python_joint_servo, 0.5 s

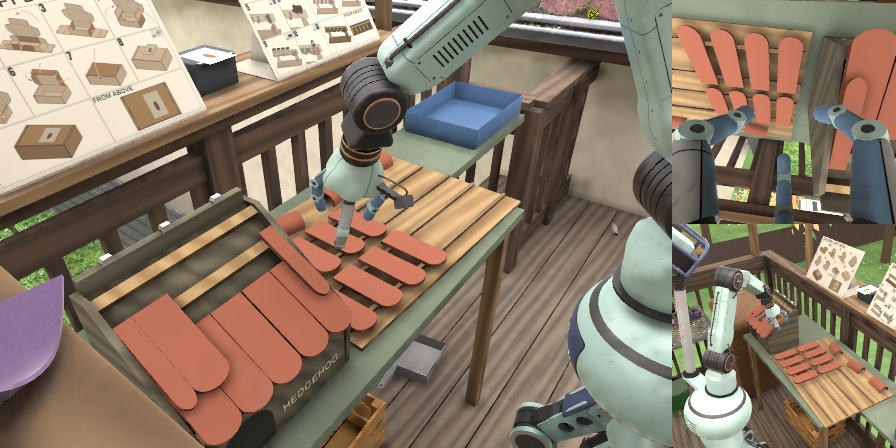R joints -20 11 113 -28 40 -7, 460 101 249, 28 -17 -95, 67 74 6, 76, tips 0 -46 147, 40 23 147, -40 23 147. Torso joints 276. Base. Camera 166 743 728, 36 -74 -57, -91 -40 -4
arm.servo_j([-0.352, 0.191, 1.965, -0.484, 0.704, -0.126])
arm.gripper.move(0.076)
arm.move_thumb(0.000, -0.046, 0.147)
arm.move_index(0.040, 0.023, 0.147)
arm.move_middle(-0.040, 0.023, 0.147)
torso.move(0.276)
base.move(0.000, 0.000, 0.000)

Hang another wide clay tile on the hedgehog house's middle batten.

arm.servo_j([-0.163, 0.196, 2.086, -0.365, 0.610, 0.001])
arm.move_index(0.041, 0.023, 0.147)
